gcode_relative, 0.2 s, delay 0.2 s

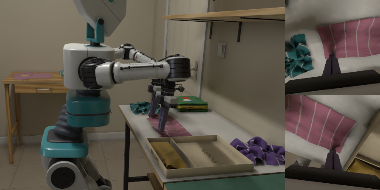R 379 -74 43, -11 0 -99, 25 -97 -3, 2. L 402 171 38, -11 0 -99, -1 -100 0, 2. Base. Camera -30 -1318 513, 23 94 -23, 97 -23 5

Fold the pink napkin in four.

T1 G91 G1 X-1.1 Y0.7 Z-5.0 A-0.1 B-1.5 C0.0 S0.0
T2 G91 G1 X-0.2 Y-0.1 Z-3.6 A-0.2 B-1.6 C-0.1 S0.0
